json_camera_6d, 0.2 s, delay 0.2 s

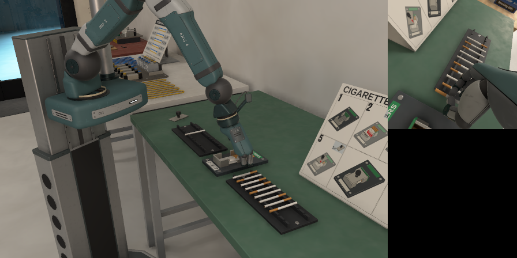R 153 94 1143, 15 60 78, 34 72 -61, 0, tips 17 36 106, 19 53 108, 7 44 69. Base. Camera 590, -6 -92 -38
{"arm": {"position": [0.153, 0.094, 1.143], "rotation": [0.930, -0.354, 0.095, 0.335, 0.715, -0.613], "gripper": 0.000, "thumb": [0.017, 0.036, 0.106], "index": [0.019, 0.053, 0.108], "middle": [0.007, 0.044, 0.069]}, "base": [0.000, 0.000, 0.000]}

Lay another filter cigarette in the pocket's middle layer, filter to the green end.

{"arm": {"position": [0.129, 0.075, 1.204], "rotation": [0.940, -0.321, 0.115, 0.327, 0.754, -0.570], "gripper": 0.000, "thumb": [0.017, 0.039, 0.105], "index": [0.019, 0.050, 0.107], "middle": [0.007, 0.044, 0.069]}, "base": [0.000, 0.000, 0.000]}
